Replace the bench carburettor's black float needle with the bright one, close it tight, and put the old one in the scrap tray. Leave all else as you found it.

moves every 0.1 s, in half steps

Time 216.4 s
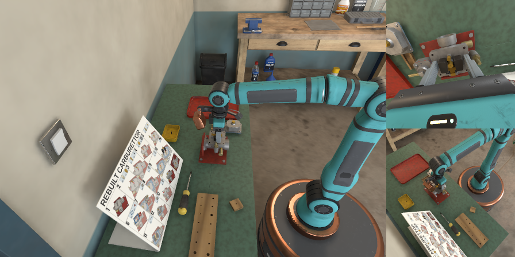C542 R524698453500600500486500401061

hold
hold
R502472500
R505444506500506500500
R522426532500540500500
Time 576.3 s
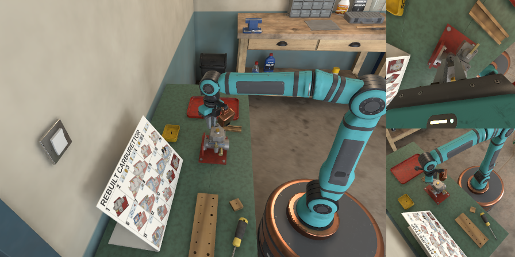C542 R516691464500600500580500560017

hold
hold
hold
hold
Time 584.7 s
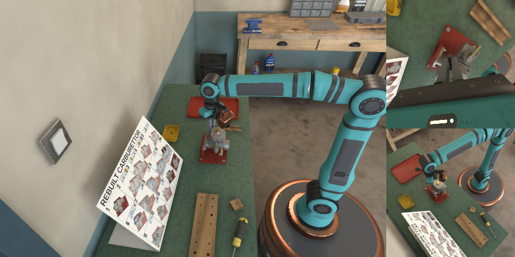C542 R516694465500600500580500560008

hold
hold
hold
hold
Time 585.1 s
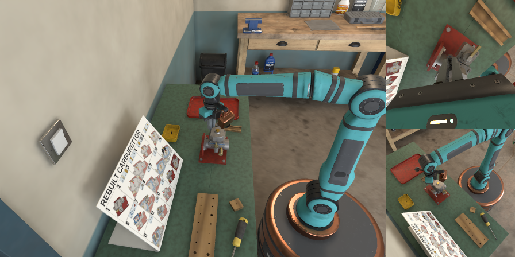C542 R516694465500600500580500560008

hold
hold
hold
hold
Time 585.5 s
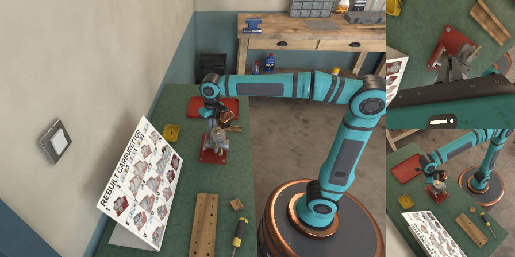C542 R516694465500600500580500560008

hold
hold
hold
hold
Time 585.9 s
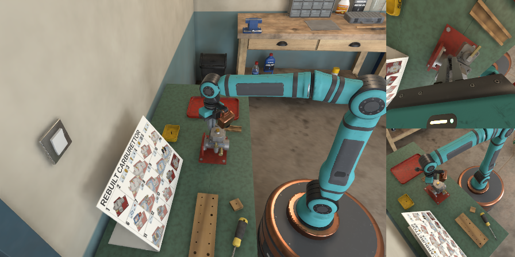C542 R516694465500600500580500560008

hold
hold
hold
hold
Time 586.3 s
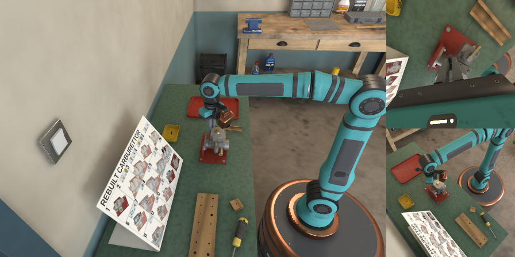C542 R516694465500600500580500560008

hold
hold
hold
hold
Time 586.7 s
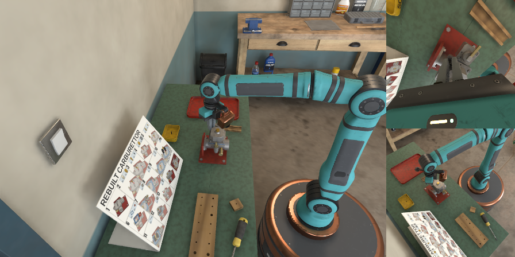C542 R516694465500600500580500560008

R502496500
hold
R502494500
hold
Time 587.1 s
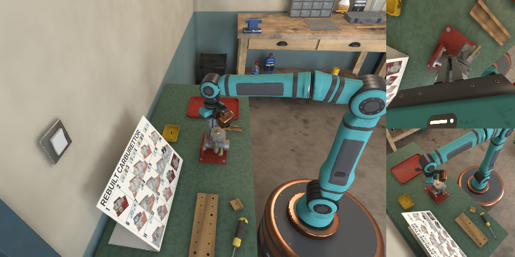C542 R516694465500600500580500560008

hold
hold
hold
hold
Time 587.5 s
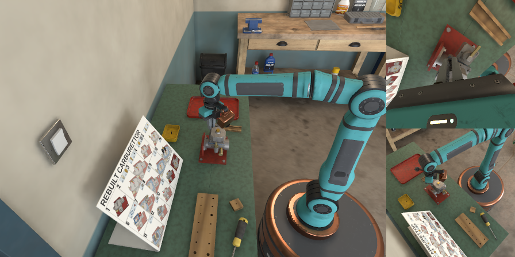C542 R516694465500600500580500560008

hold
hold
hold
hold
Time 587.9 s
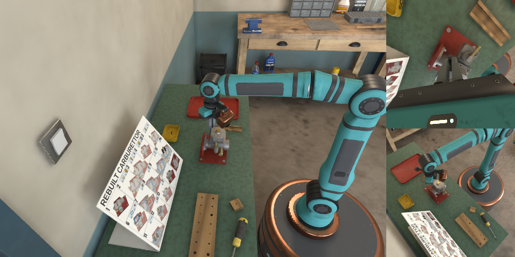C542 R516694465500600500580500560008

R504498498500500500500
hold
hold
hold
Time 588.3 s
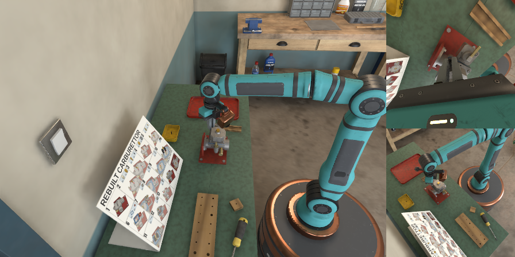C542 R516694465500600500580500560008

hold
hold
hold
hold
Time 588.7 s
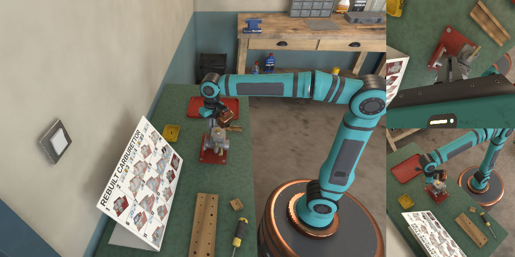C542 R516694465500600500580500560008

hold
hold
hold
hold
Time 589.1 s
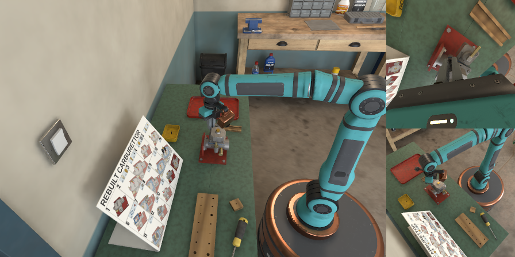C542 R516694465500600500580500560008

hold
hold
hold
hold
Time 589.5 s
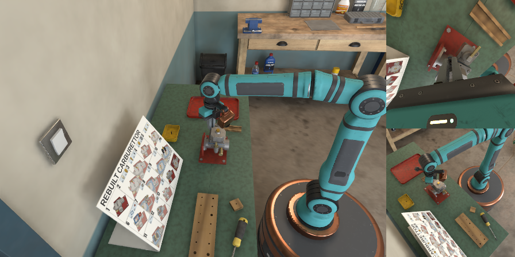C542 R516694465500600500580500560008

hold
hold
hold
hold
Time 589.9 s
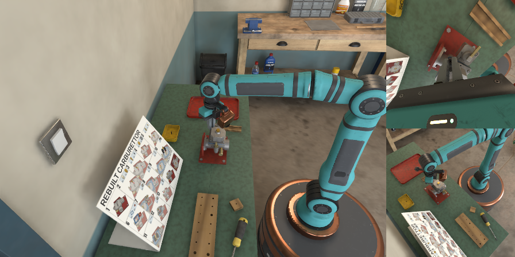C542 R516694465500600500580500560008

hold
hold
hold
hold
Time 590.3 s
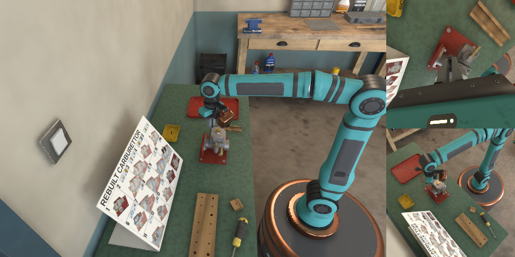C542 R516694465500600500580500560008

hold
hold
hold
hold
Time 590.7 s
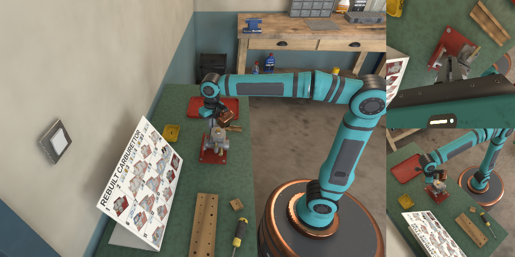C542 R516694465500600500580500560008

hold
hold
hold
R506498495
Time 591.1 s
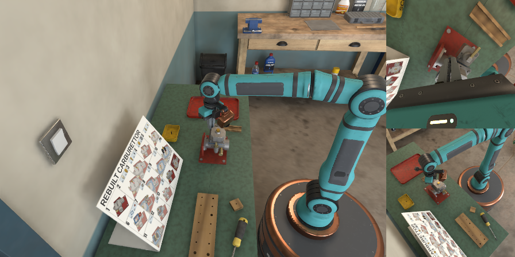C542 R515694466499600500580500560004

hold
R505498493498500498497
hold
hold
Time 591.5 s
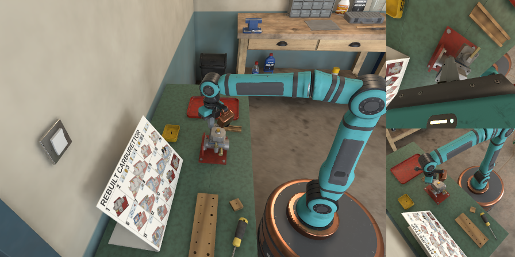C542 R515694466499600500580500560000

hold
hold
hold
R505500493
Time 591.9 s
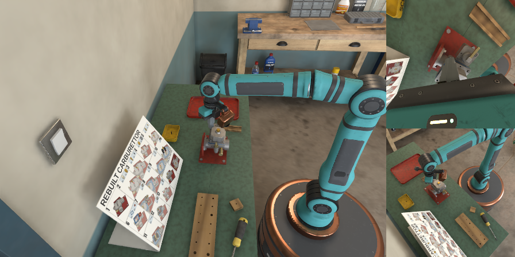C542 R516694466499600501580500560000

hold
hold
hold
hold
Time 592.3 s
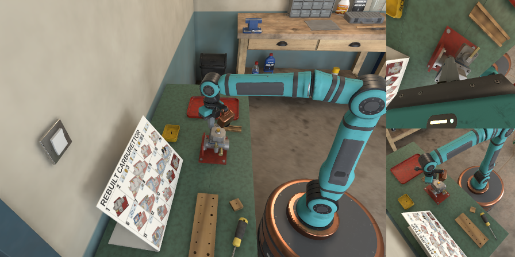C542 R516694466500600500580500560000

hold
hold
hold
hold
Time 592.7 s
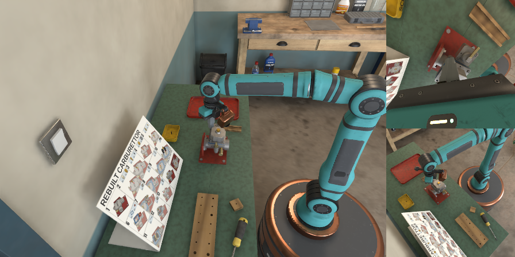C542 R516694466500600500580500560000

hold
hold
hold
hold
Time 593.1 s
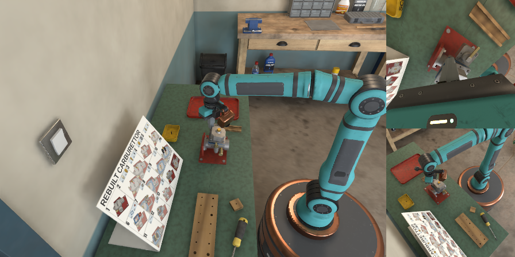C542 R516694466500600500580500560000

hold
hold
hold
hold
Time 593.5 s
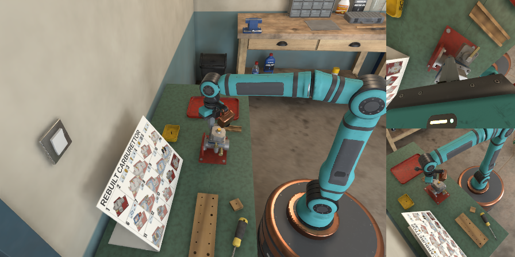C542 R516694466500600500580500560000

hold
hold
hold
hold
hold
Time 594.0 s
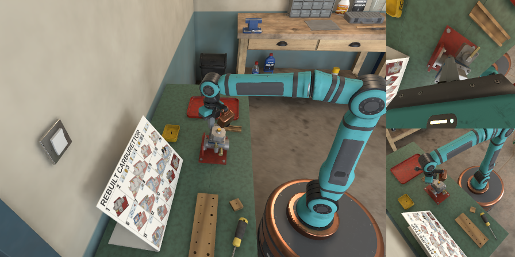C542 R516694465500600500580500560000

hold
hold
hold
hold
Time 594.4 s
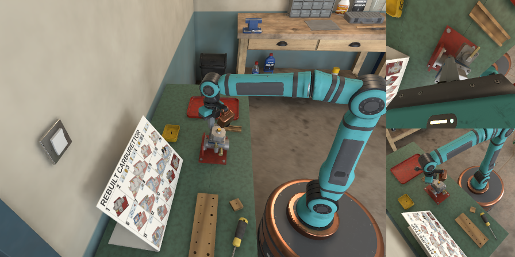C542 R516694465500600500580500560000

hold
hold
hold
hold
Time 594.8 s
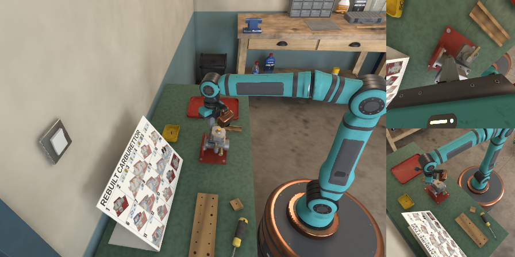C542 R516694465500600500580500560000

hold
hold
hold
hold
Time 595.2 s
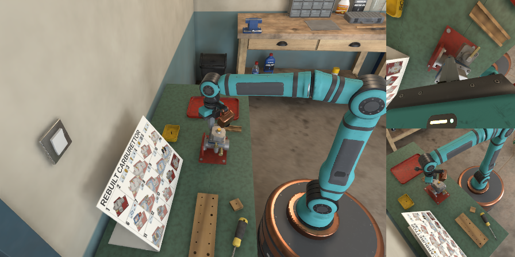C542 R516694465500600500580500560000

hold
hold
hold
hold
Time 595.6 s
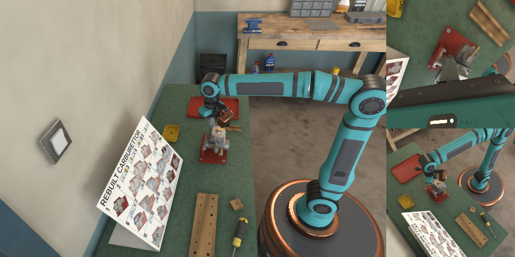C542 R516694465500600500580500560000

hold
hold
hold
hold
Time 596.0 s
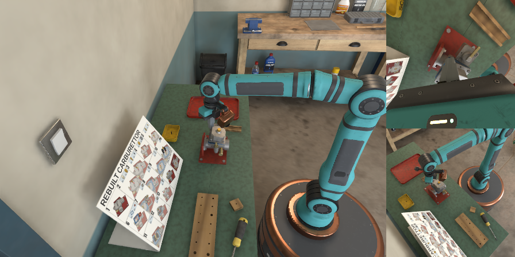C542 R516694465500600500580500560000

hold
hold
hold
hold
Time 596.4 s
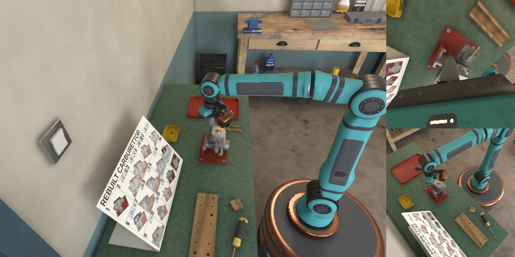C542 R516694465500600500580500560000

hold
hold
hold
hold
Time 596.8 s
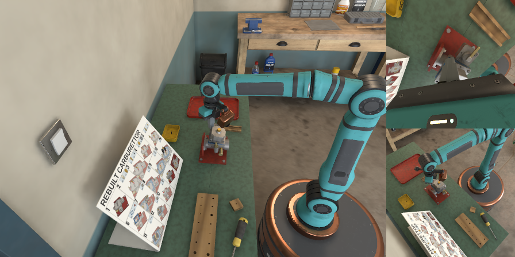C542 R516694465500600500580500560000

R506502495
hold
hold
R502498498500500500500
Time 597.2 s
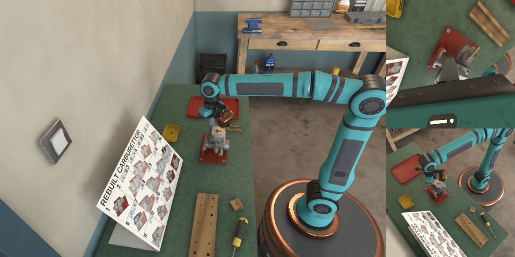C542 R516694466500600500580500560000

hold
hold
R502498498
hold
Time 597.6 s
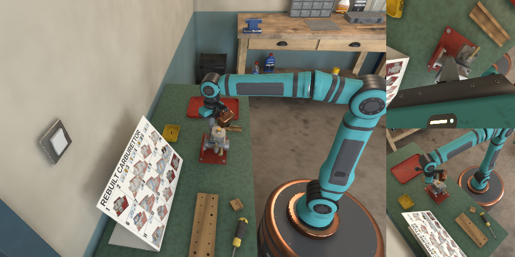C542 R516694466499600500580500560000

hold
hold
hold
hold
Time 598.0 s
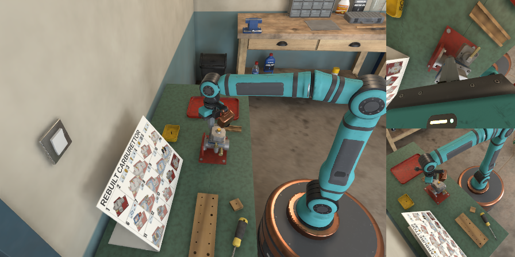C542 R516694466500600500580500560000

hold
hold
hold
hold
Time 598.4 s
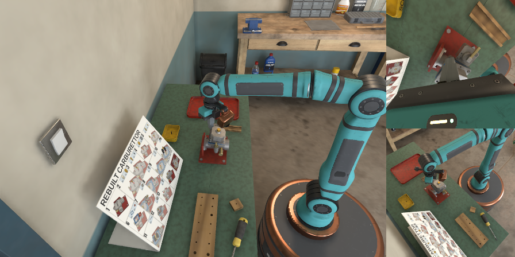C542 R515694466500600500580500560000

hold
hold
hold
hold
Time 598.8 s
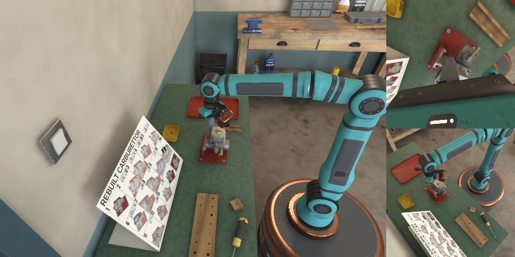C542 R515694466500600500580500560000

hold
hold
hold
hold
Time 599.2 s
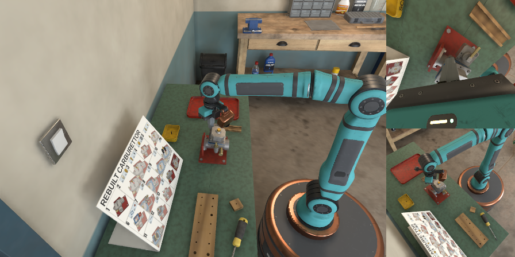C542 R515694466500600500580500560000

hold
hold
hold
hold
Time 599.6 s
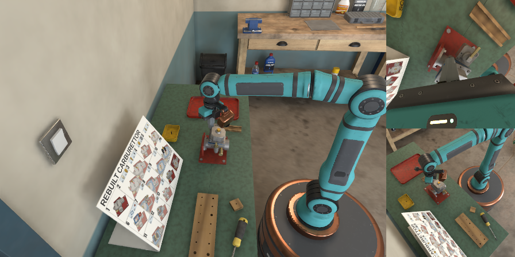C542 R516694466500600500580500560000

hold
hold
hold
hold
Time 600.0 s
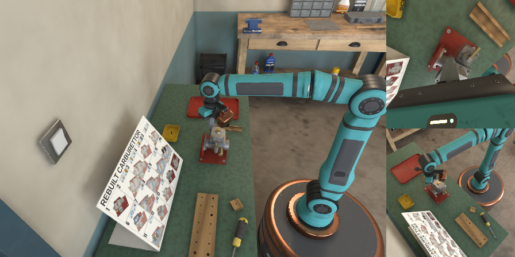C542 R515694466499600500580500560000

hold
hold
hold
hold
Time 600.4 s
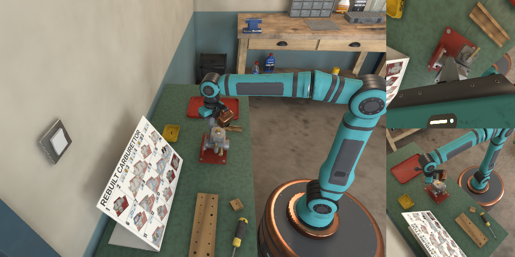C542 R515694466499600500580500560000

hold
hold
hold
hold
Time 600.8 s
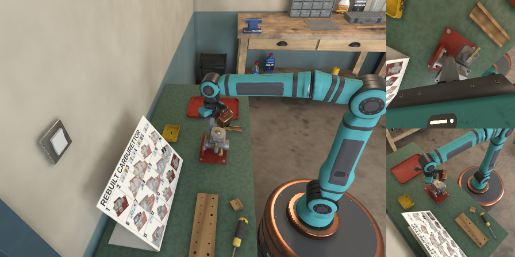C542 R515694466499600500580500560000

hold
hold
hold
hold
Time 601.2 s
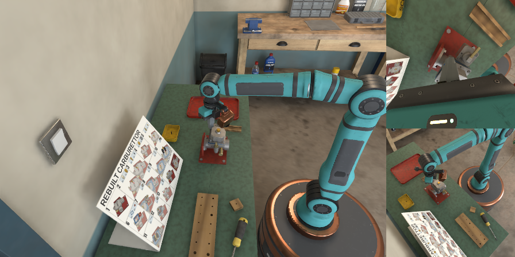C542 R515694466499600500580500560000

hold
hold
hold
hold
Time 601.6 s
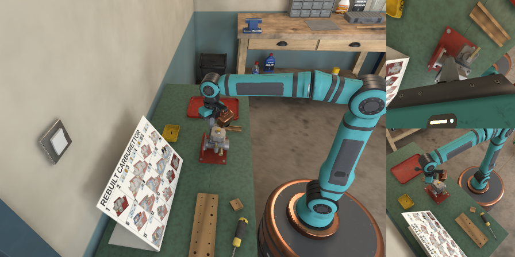C542 R515694466500600500580500560000

hold
hold
hold
hold
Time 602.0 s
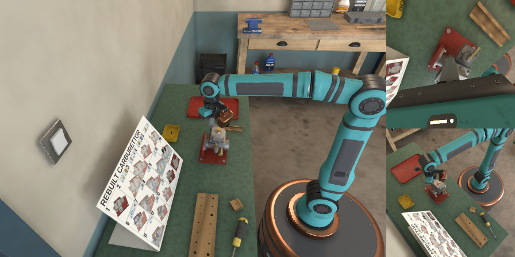C542 R515694466500600500580500560000

hold
hold
hold
hold
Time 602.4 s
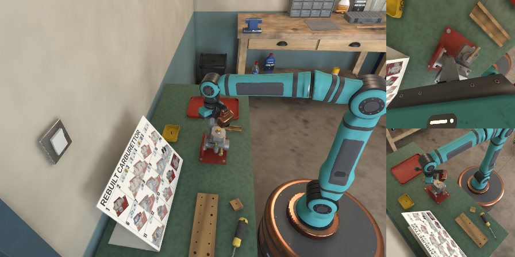C542 R515694466500600500580500560000

hold
hold
hold
hold
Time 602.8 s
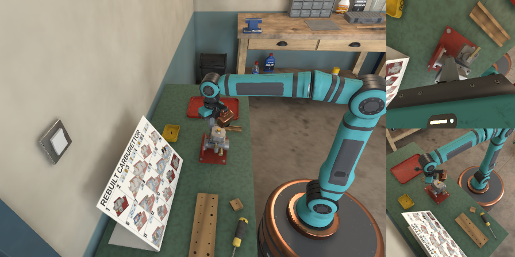C542 R515694466500600500580500560000

hold
hold
hold
hold
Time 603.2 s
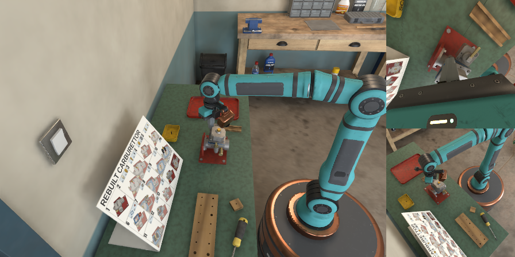C542 R515694466500600500580500560000

hold
hold
hold
hold
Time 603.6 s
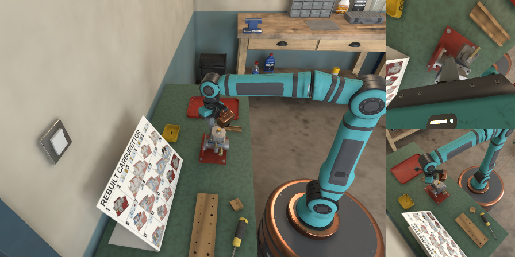C542 R516694466500600500580500560000

hold
hold
hold
hold
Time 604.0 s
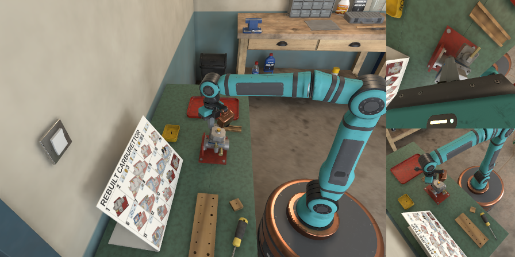C542 R515694466500600500580500560000

hold
hold
hold
hold
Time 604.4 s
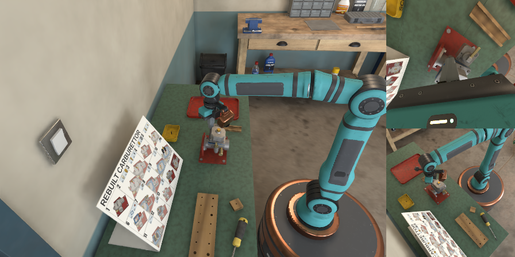C542 R515694466500600500580500560000

hold
hold
hold
hold
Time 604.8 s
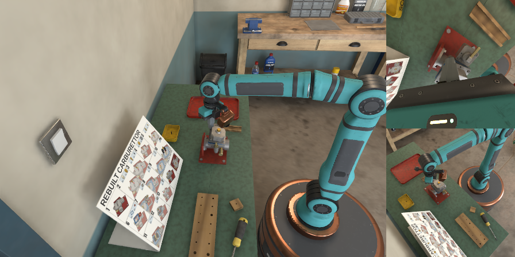C542 R515694466500600500580500560000

hold
hold
hold
hold
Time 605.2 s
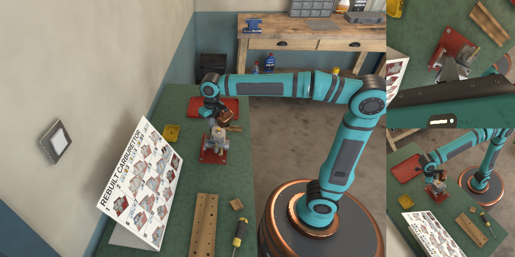C542 R515694466500600500580500560000

hold
hold
hold
hold
